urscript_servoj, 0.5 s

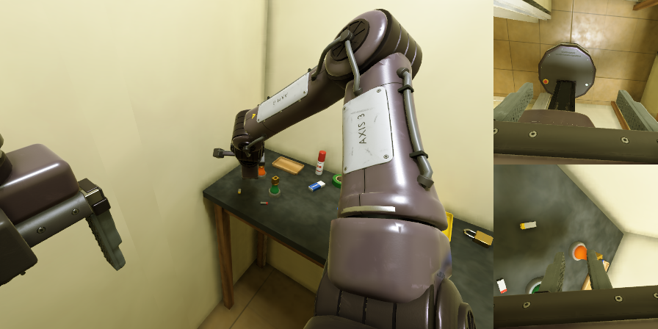R joints -30 132 -11 96 -35 -10 82, 512 -623 93, 38 -54 -75, 47 -58 66, 28. L joints 163 6 -105 102 -62 70 -166, 303 -55 355, 0 0 -100, 0 -100 0, 110. Torso joints 633. Camera 108 -73 563, 50 -66 -56, -80 -61 0
servoj([-0.5239, 2.3101, -0.1848, 1.6760, -0.6096, -0.1809, 1.4290]) # right
rq_move(190) # right
servoj([2.8513, 0.1121, -1.8392, 1.7736, -1.0749, 1.2169, -2.8996]) # left
rq_move(0) # left
set_torso([0.633])

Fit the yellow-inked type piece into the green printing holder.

servoj([-0.6250, 2.3106, -0.0919, 1.8113, -0.6737, -0.4988, 0.8683]) # right
